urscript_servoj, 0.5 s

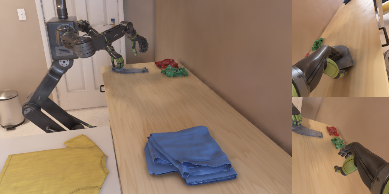R joints 84 71 -72 112 97 -55 -6, 476 -231 1031, 12 13 -98, 68 71 17, 43, tips 15 18 124, 21 76 125, 4 76 125, -12 76 122, -28 78 109. L joints 57 78 -91 122 78 -20 -17, 363 211 803, 10 -15 -98, -55 82 -18, 45, tips 15 -17 124, 21 -76 126, 4 -77 125, -12 -77 122, -28 -79 109. Torso joints 392. Base. Camera 227 -1776 1423, 17 90 -41, 98 -19 -2
servoj([1.4636, 1.2381, -1.2589, 1.9532, 1.6975, -0.9606, -0.1039]) # right
rq_move(141) # right
set_thumb([0.015, 0.018, 0.124]) # right
set_index([0.021, 0.076, 0.125]) # right
set_middle([0.004, 0.076, 0.125]) # right
set_ring([-0.012, 0.076, 0.122]) # right
set_little([-0.028, 0.078, 0.109]) # right
servoj([0.9879, 1.3532, -1.5808, 2.1308, 1.3619, -0.3459, -0.2893]) # left
rq_move(136) # left
set_thumb([0.015, -0.017, 0.124]) # left
set_index([0.021, -0.076, 0.126]) # left
set_middle([0.004, -0.077, 0.125]) # left
set_ring([-0.012, -0.077, 0.122]) # left
set_little([-0.028, -0.079, 0.109]) # left
set_torso([0.392])
set_base([0.000, 0.000, 0.0000])

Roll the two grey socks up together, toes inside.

servoj([0.9799, 1.3466, -1.5843, 2.1216, 1.3566, -0.3367, -0.2907]) # left
rq_move(138) # left
set_thumb([0.015, -0.016, 0.124]) # left
set_base([0.000, 0.000, 0.0002])
